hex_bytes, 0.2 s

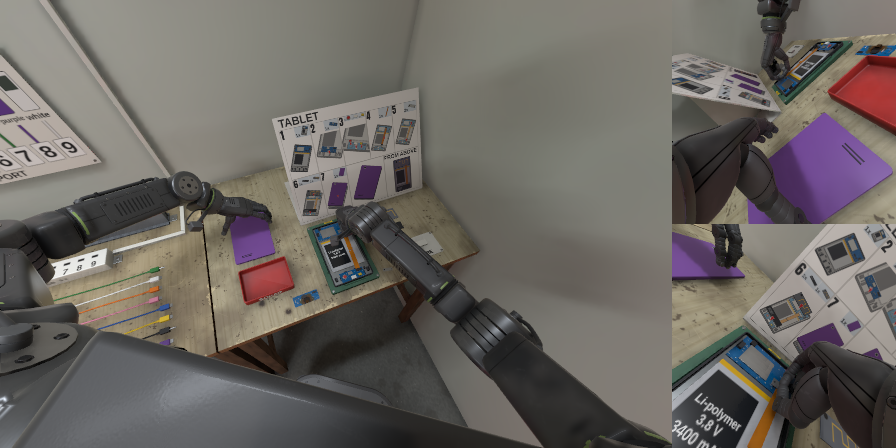R 22 624 421, -2 100 5, -36 -5 93, 0, tips 14 34 90, 16 43 91, 6 36 59, -8 34 53, -18 33 48. L -246 603 416, 1 100 -2, -93 0 -36, 81, tips 12 24 96, 18 -102 96, 3 -103 97, -10 -103 94, -24 -99 77. Base. Head 13 54. Camera 641, 0 81 58, 100 0 0

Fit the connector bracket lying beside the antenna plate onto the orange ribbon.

8097F2827800800800FEA80481F7F18057EA7EE80180E7ED7F480D7F78008008008058017FC800800800000800800800800800800800800800800800800800800800800800800800800
